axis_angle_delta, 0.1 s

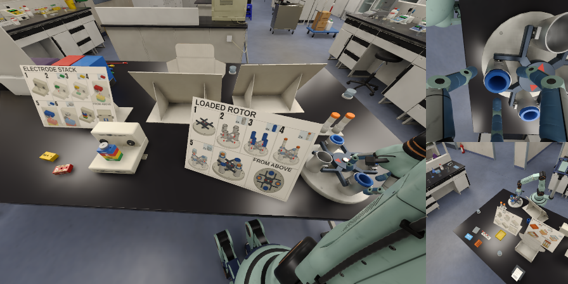R 107 -352 119, 1 0 -100, 71 -71 1, 77, tips 0 -47 146, 40 23 146, -41 23 146. Base. Head -17 50. Camera 61 187 553, 61 -19 -77, -30 -95 0

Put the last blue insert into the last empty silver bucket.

position: 0.0 0.0 0.0; gripper: 8.1; thumb: 0.0 -0.2 0.0; index: 0.2 0.1 0.0; middle: -0.2 0.1 0.0
base: 0.0 0.0 0.0
